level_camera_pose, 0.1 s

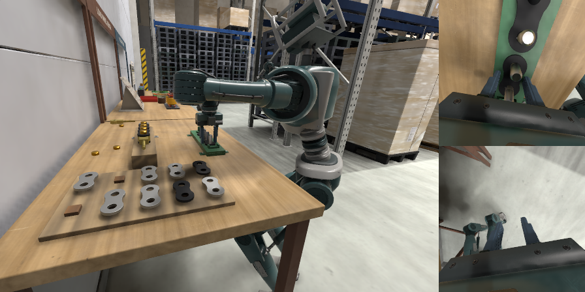R 311 142 1375, -1 100 0, 63 0 78, 38. L -37 274 849, 0 100 0, 94 -1 33, 48. Base. Camera 307, 1 33 94, 100 -4 0
R578535594499600500563500578038 L491569462500600500594499533048 B500500500

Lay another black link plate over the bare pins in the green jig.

L491563462501600500594499533048
